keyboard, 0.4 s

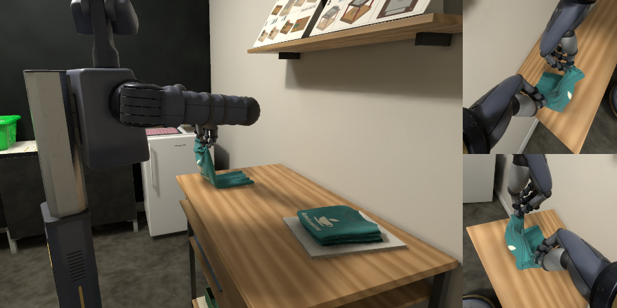R -119 295 1261, -5 100 -1, 62 4 78, 0, tips 15 41 125, 21 55 126, 5 56 126, -13 48 121, -28 50 109. L -159 275 1376, -5 100 -3, -98 -4 21, 0, tips 13 -48 122, 22 -47 124, 5 -54 126, -12 -47 121, -28 -49 109. Base. Camera 1300, 0 26 97, 100 1 0

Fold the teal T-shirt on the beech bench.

R> d22 f9 w6 j1 L> d23 f11 w7 k1 j1
